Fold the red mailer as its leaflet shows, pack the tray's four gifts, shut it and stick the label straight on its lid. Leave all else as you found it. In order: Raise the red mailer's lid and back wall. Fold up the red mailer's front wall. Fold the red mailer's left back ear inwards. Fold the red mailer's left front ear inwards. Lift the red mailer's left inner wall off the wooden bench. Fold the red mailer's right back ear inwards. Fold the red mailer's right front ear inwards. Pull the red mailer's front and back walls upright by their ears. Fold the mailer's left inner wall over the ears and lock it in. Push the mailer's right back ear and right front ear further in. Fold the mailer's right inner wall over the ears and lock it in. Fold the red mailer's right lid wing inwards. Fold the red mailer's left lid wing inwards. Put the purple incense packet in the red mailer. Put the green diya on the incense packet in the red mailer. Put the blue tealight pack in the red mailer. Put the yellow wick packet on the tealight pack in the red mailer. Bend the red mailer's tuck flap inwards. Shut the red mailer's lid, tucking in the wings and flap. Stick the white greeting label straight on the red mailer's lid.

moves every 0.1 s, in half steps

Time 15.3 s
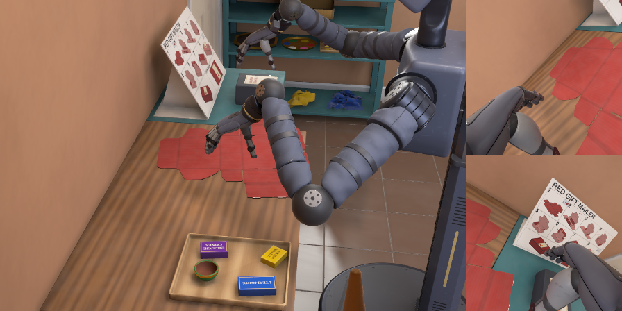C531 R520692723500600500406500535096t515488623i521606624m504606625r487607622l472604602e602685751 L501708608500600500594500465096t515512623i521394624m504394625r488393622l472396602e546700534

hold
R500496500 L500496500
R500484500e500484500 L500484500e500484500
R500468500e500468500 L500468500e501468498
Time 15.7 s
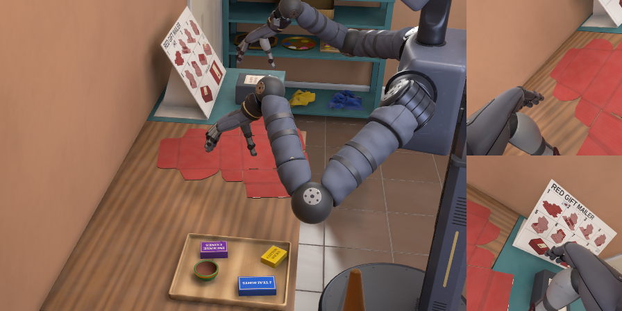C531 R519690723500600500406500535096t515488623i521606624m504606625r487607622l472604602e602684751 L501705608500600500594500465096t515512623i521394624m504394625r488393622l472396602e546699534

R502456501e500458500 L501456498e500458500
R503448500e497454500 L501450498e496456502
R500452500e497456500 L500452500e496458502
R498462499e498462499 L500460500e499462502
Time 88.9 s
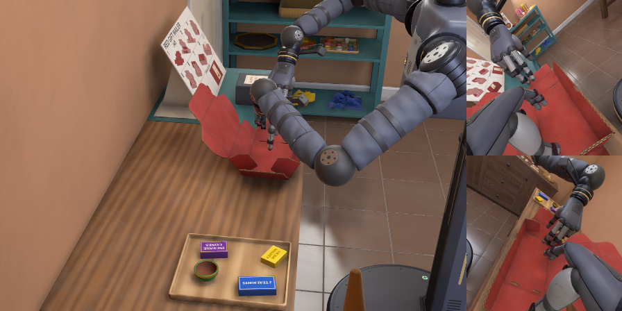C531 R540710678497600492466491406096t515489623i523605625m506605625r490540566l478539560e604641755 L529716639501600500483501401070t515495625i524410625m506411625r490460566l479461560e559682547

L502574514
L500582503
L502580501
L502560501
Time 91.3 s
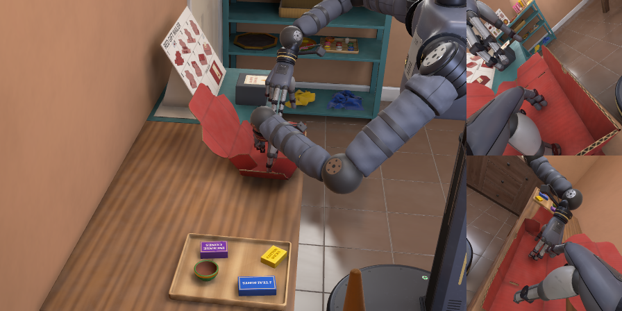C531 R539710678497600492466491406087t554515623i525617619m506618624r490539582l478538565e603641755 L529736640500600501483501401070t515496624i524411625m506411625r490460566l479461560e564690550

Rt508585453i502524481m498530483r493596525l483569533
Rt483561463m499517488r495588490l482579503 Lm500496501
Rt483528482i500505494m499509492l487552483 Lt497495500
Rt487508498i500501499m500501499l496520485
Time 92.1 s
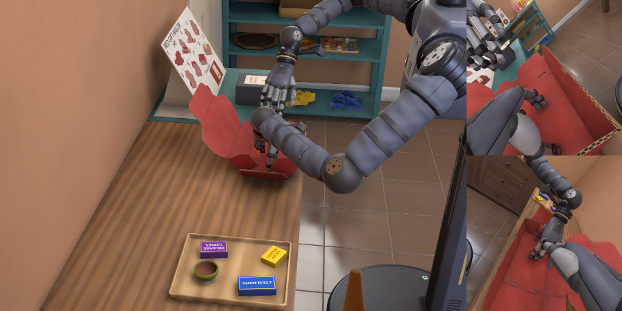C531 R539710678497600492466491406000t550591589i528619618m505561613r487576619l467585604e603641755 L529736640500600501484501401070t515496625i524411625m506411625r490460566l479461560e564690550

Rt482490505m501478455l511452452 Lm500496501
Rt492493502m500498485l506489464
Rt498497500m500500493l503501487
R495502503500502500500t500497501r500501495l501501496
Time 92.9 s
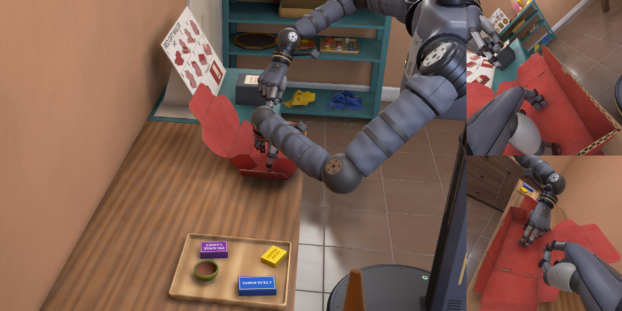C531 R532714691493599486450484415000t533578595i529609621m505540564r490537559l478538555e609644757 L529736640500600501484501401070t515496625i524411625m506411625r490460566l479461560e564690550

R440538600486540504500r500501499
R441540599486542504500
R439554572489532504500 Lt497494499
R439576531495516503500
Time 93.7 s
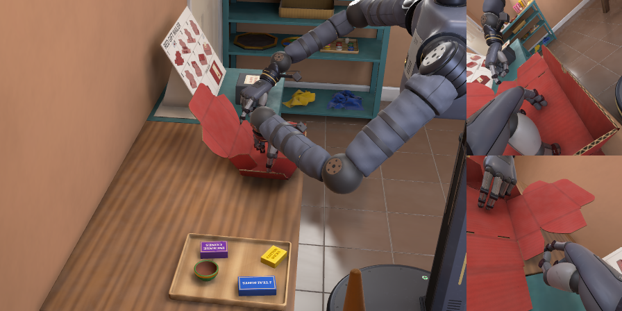C531 R517736706484596478427473437000t533578595i529609621m505540564r490538559l478538555e607659753 L529736640500600501484501401070t515496624i524411625m506410625r490460566l479461560e564689550

R531490484501508493500i499499501 Lt497494501
R541478481501514483500
R540474473501514470500i501498501
R534476468504510460500i502500501 Lm500496502
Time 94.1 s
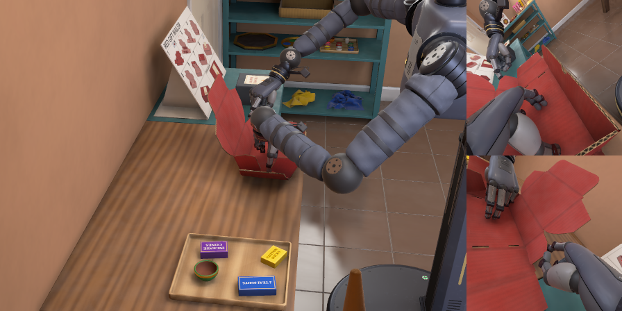C531 R526731702493598479419482444000t533578595i527609622m505540564r490538559l478538555e608647756 L529736640500600501484501401071t515496624i524411625m506411625r490460566l479461560e564690550

R525476469508508455500i503501500e452428487
R519474464510510446500e446446477
R515474453511510435500i503501499e425460460
R503478446514510434500e413472445
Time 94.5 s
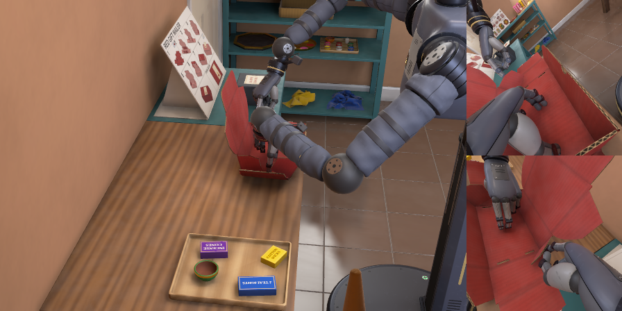C531 R533725694530594484415519451000t533578595i528610622m505540564r490538559l478538555e595635751 L529736640499600501484501401070t515496624i524411625m506411626r490460566l479461560e564690550

R489484440517508444500e410480433 Lt497493500m501495501
R480492442515508459500e419486432
R475500449513510474500e436492439
R471508459508508486500e453500450
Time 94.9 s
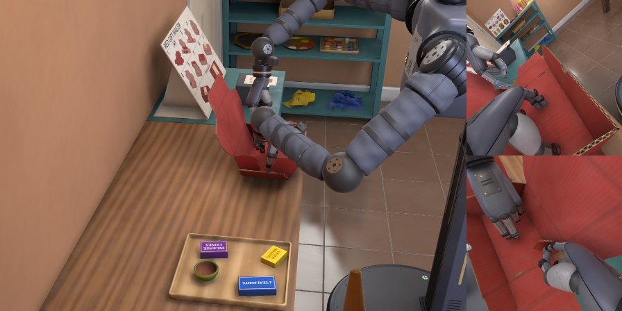C531 R531723682557582490422549461000t533578595i530609622m505540564r490538559l478538555e578632737 L529736640500600501484501401070t515495624i524411625m507410625r490460566l479461560e565689550

R472514475503504493500i500502499
R473514486
R481514492498500496500 Lt497494501
R488510496i499502499
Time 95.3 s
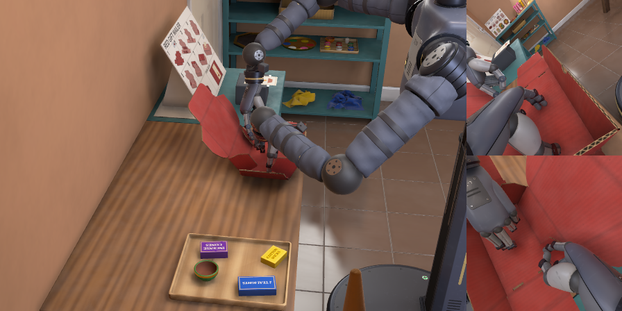C531 R527725678560579490424553463000t533578595i530610621m505540564r490538559l478538555e573634731 L529736640500600501484501401070t515496624i524411625m507410625r490460566l479461560e564690550

Lm500496501
R500488510501500506500
R506466521501500511500 Lm500496501
R499446540497496513500 Lt498497500m500499500
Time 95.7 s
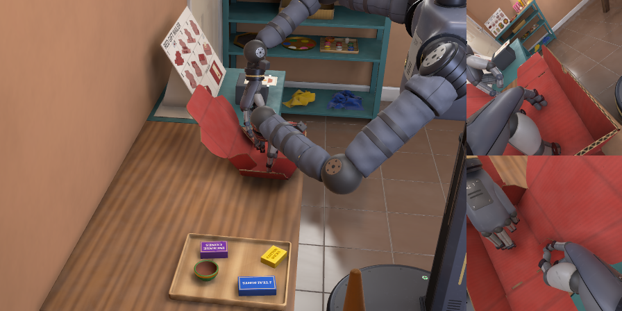C531 R527722680557582490422550463000t533578595i529611621m505540564r490538559l478538555e576632734 L529736640500600501484501401070t515495625i524411625m506410625r490460566l479461560e564690550

R478432562489488514500e543478545 Lt500495500i500503500m500503500r500500499l500500499
R473444556487488510500i500500501e532486531 Lt500491500i500505501m500505500r500500497l500500497
R484478526i500499501e511500512 Li500504500m500505500
R495498503 Lt500491500i500502500m500503500r500500497l501500497
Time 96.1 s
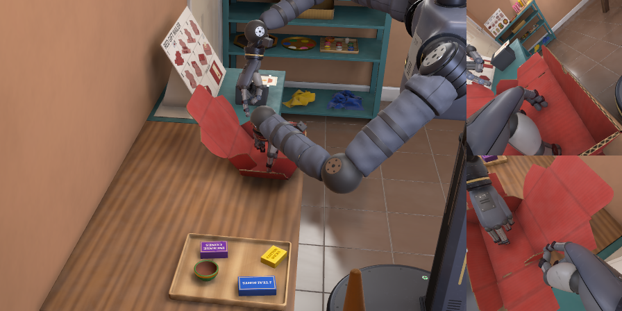C531 R524711690551585488421541455000t533578595i529611621m505540564r490538559l478538555e582629741 L529736641500600501483501401069t515497625i524413626m506412625r490460564l479461557e564690550

Lt500493500i500501500m500501500r500500497l501500497
Lt500494500i500499500r500500497
Lt500495500r500499498l500499499
R497504500 Lt499496500i500499500m500499500
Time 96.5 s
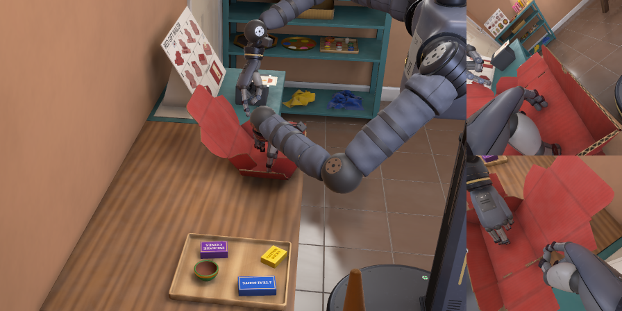C531 R524711690551585488421541455000t533578595i529610622m505540564r490538559l478538555e582629741 L529736640500600501483501401069t516497624i524414625m506413625r490460560l479461555e564689551

R497506500 Li500498500r500499501l500499501
Lt499497500r500500502l500500502
hold
Lr500500502l500501502
Lm500499501
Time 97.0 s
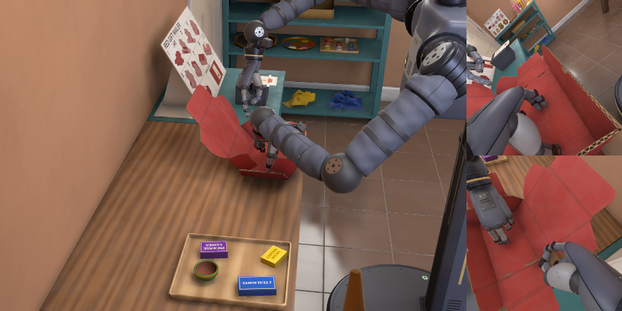C531 R524711690552585488421542455000t533578595i529610622m505540564r490538559l478538555e582629741 L529736640500600501483501401069t516497624i524413625m506412625r491460562l479460557e564689551

R503502503501496506500
R527506511503478525500 Lt499498501i500498500r499500501
R552510521503462544500 Ll500500501
R564510526503454551500
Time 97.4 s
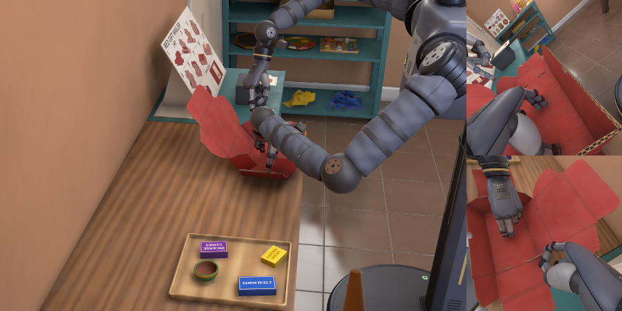C531 R530713692536593497423528443000t533578595i529610622m505540564r490538559l478538555e591628748 L529736640500600501483501401069t516497624i524412625m506413625r490460564l479461558e564689551

R565510524504452552500e596502557 Lr500500501
R564512523504452552500e599508549 Le504504498
R562512522504452552500e609530547
R562514525504454552500e618536536
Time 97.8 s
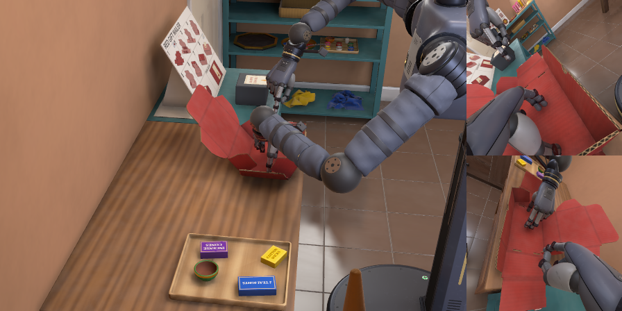C531 R543715698495600506442502418000t533578595i529610622m505540564r490538559l478538555e613631759 L529736641500600501483501401070t516497624i524412625m506413625r490460565l478461558e564689551

R561518526504456549500
R548514520503464541500
R536510516502470530500
R530510514501474527500
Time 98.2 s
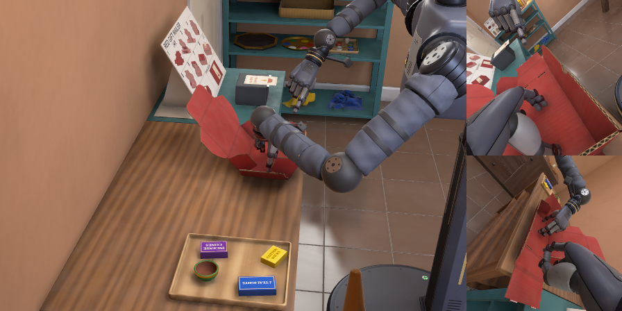C531 R554717702463593503469490406000t533578595i529610622m505540564r490538559l478538555e634636763 L529736641500600501483501401070t515497624i524412625m506413625r490460565l478461558e564689550

R530518511503478525500
R533536504502482520500
R537550496502486514500
R522562495502490510500e495524496
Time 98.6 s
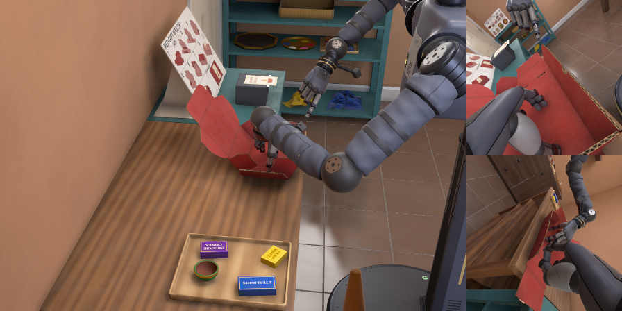C531 R561723703449586498483488402000t533578595i529610622m505540564r490538559l478538555e641638763 L529736641500600501483501401070t515497624i524412625m506413625r490460565l478461558e564689550

R488576493e468548495
R465570495e458558492
R461546497e463544491
R462514500499500494500e471520495
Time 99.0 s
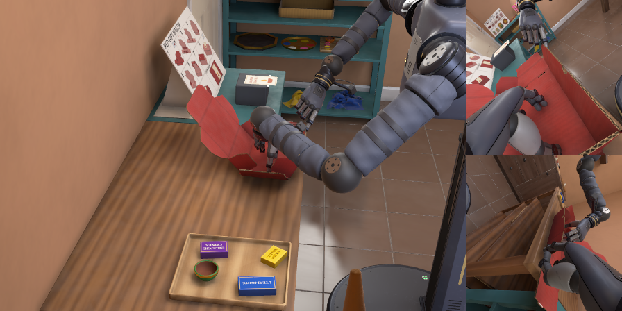C531 R557736702447585497486488402000t533578595i529610622m505540564r490538559l478538555e634648762 L529736641500600501483500401070t516497624i524412625m506413625r490460565l478461558e564689550

R455490502497500487500e464500497
R450484495497500485500e450492495
R446482485498500486500
R450484473498500486500
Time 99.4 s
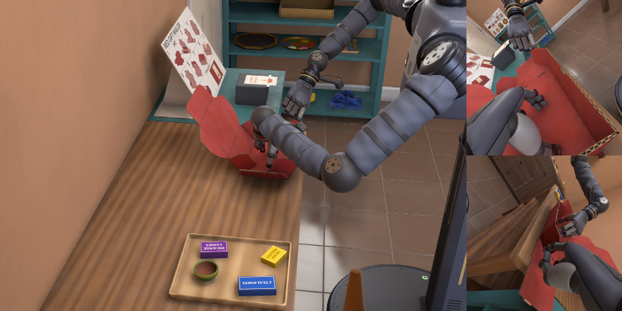C531 R547733700455589495485488402000t533578595i530610622m505540564r490538559l478538555e624647761 L529736641500600501483501401070t515497624i524412625m506413625r490460565l478461558e564689550

R462490461i498500500
R474494456499500494500
R486498450
R495502449i499502499
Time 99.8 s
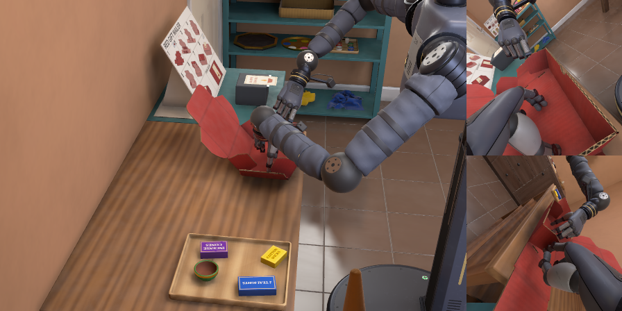C531 R541732691460591495485488402000t533578595i528608622m505540564r490538559l478538555e613646758 L529736641500600501483501401070t515497624i524412625m506413625r490460565l478461558e564689550

R505508453
R513510459
R516512467498500496500
R517512475499500492500i501503499
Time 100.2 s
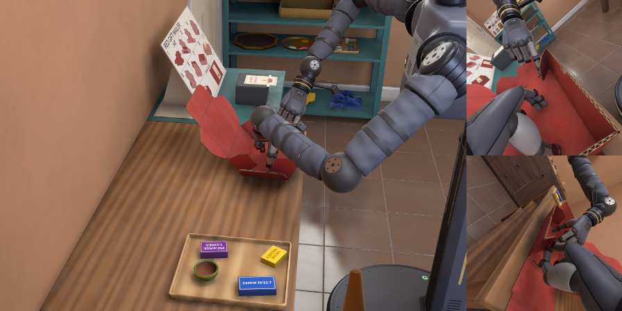C531 R544733682461592495484487402000t533578595i527609622m505540564r490538559l478538555e606643756 L529736641500600501483501401070t515497624i524412625m506413625r490460565l478461558e564689550

R518514481499500489500
R513512487498500490500i502502499
R507508495
R495492506500500500500e503490503
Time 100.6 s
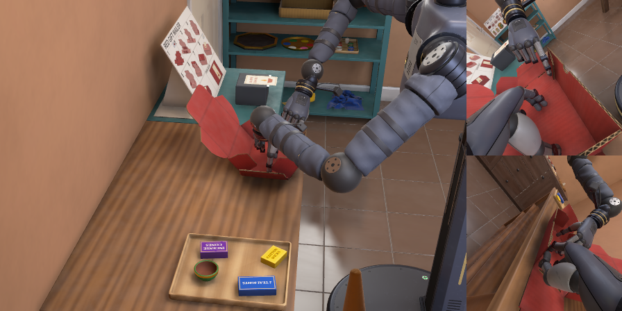C531 R547735679466594493483487402000t533578595i528611621m505540564r490538559l478538555e603642754 L529736641500600501483501401070t516497624i524412625m506413625r490460565l478461558e564689550

R482468522502500504500
R483440537502500507500i502500500
R502416548501500508500i501500500
R505418561503502497500i500499501
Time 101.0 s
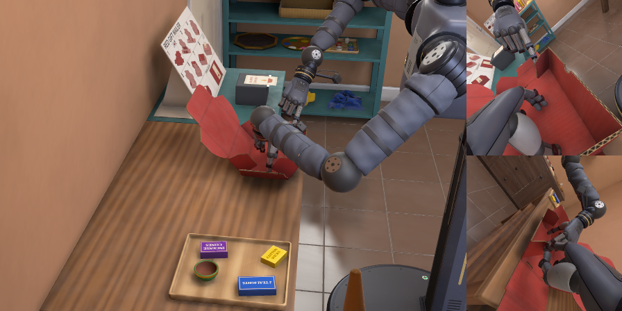C531 R546723687462592494484487402000t533578595i530611621m505540564r490538559l478538555e613636759 L529736641500600501483501401070t516497624i524412625m506413625r490460565l478461558e564689551

R482448573505506471500
R459472583506508451500
R451478584505510445500i499499500
R460482568504508454500
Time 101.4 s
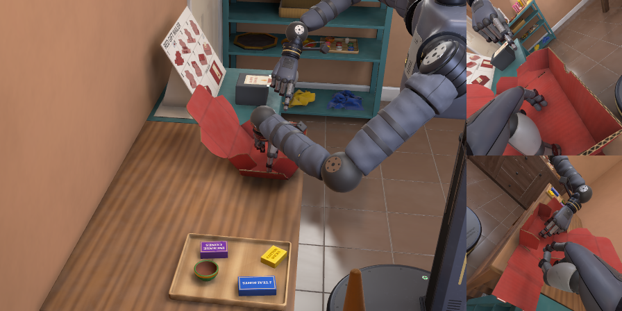C531 R542714704490599499476497403000t533578595i529610622m505540564r490538559l478538555e613632759 L529736641500600501483501401070t516497624i524412625m506413625r490460565l478461558e564689551

R478490534
R494498508502502494500
R497502500
hold
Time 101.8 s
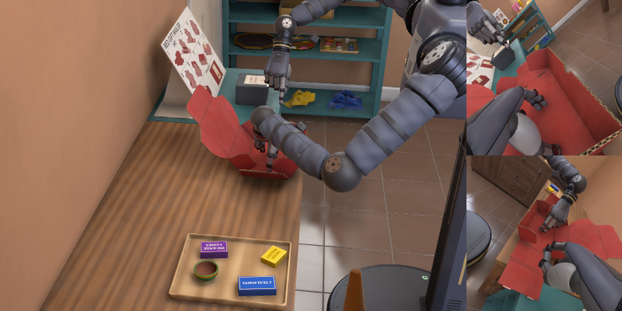C531 R540712709500600500474500403000t533578595i529610621m505540564r490538559l478538555e610632758 L529736641500600501483501401070t515497624i524412625m506413625r490460565l478461558e564689551

Rt500499501
Rt499487514i499499501m500498510
Rt494461528i497498502m500508537r500500502l500500501
Rt489427529i496497503m500536556r500501505
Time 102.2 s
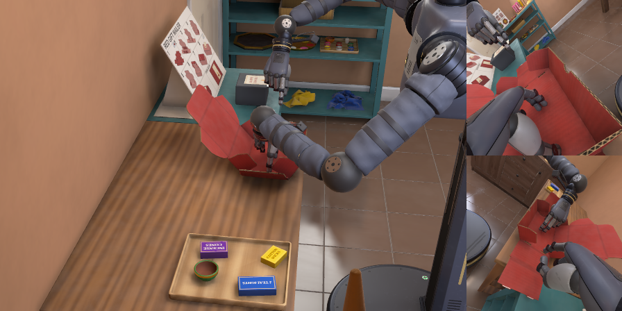C531 R540712709500600500474500403000t532564609i527609622m504538578r490538559l478538555e610632758 L529736641500600501483501401070t515497624i524412625m506413625r490460565l478461558e564689551

Rt487432516i496497502m502559547l501501503
Rt487448501m503553523l501500502
Rt492474495m500534504r500500502l501500502
Rm500515500r500501501
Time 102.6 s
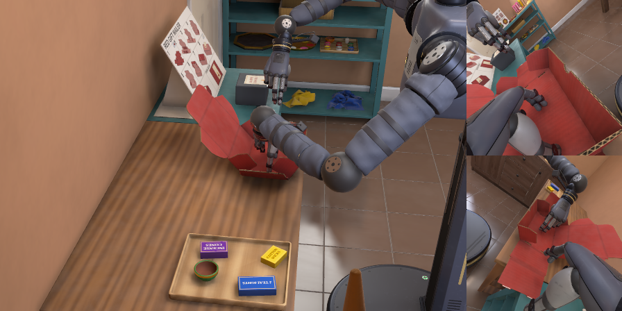C531 R540712709500600500474500403095t517493624i524606624m507599626r490539564l479538557e609632758 L529736641500600501483501401070t515497624i524412625m506413625r490460565l478461558e564689551

Rr500501501l500501501
Rr500501501l500501501 L499516494t500493500i500506500m500503500
L499478492t500478499i499513500m500510499r500500499l501500499
Rr500501501l500500501 L499434489501500496500t502462494i499521498m500518497r500500497l501500497
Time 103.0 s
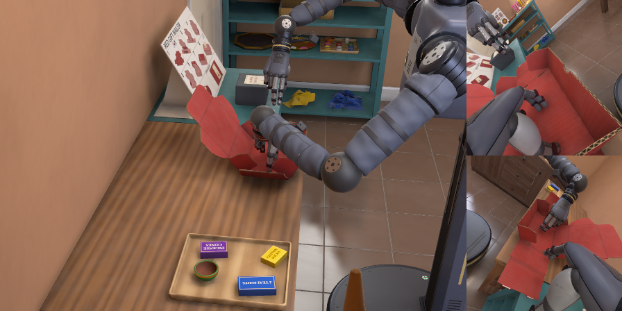C531 R540713709500600500474500403096t516488623i523606624m507606626r490540565l479539559e610632758 L529735640500600500483500401058t515489624i523417625m506416625r490460564l479461558e564688550

Rl500500501 L490404484498500483500t504454486i498525495m499524494
L477408474494502472500t504462485i498524494m499523494r500500497
L448440463494502469500t498516505i501497502m500498503r500500504l500500504
L420476456494500472500m501491506l500500504
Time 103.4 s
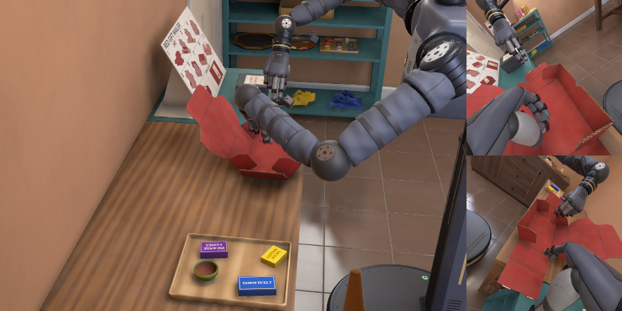C531 R540712709500600500474500403096t515488623i523606624m507606626r490540566l478539560e610632758 L524717634517599497483500402000t518451616i522439622m505440620r490460562l479461556e556680551

L413498455496500476500r500499503l500500503
L426506461497500482500r500500501
L461506479
L489502494
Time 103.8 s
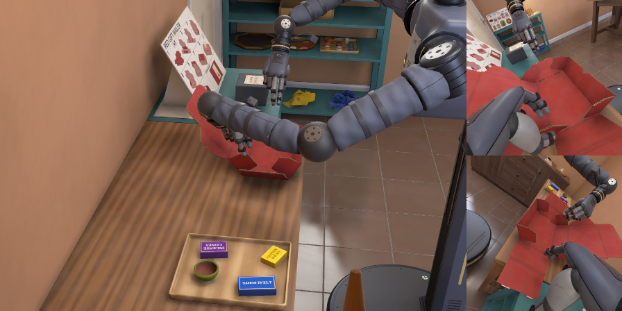C531 R539713709500600501474501403096t515488623i523606624m507606626r490540566l478539560e610632758 L509717627530595495483500401032t515477624i523430625m506430625r490460566l479461559e550673559

hold
hold
L500500500500500500500
R500500500 L498508499
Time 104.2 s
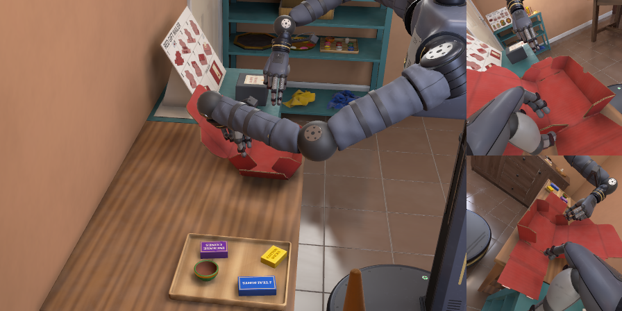C531 R540713709500600500474500403096t515488623i523606624m507606626r490540566l478539560e610632758 L509717626530595495483500401032t515477624i523430625m506430625r490460566l479461559e550673559

R503498500 L498522496
L498534496
L500536497
L500526500500502500500
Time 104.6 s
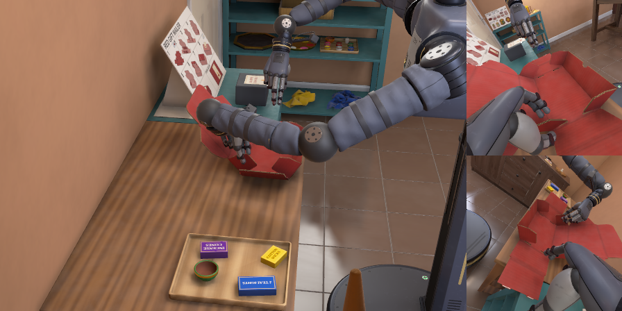C531 R540712709500600500474500403096t515488623i523606624m507606626r490540566l478539560e610631758 L509723626530595495483500401032t515477624i523430625m506430625r490460566l479461559e551674560

L500512500
hold
R501500498
hold
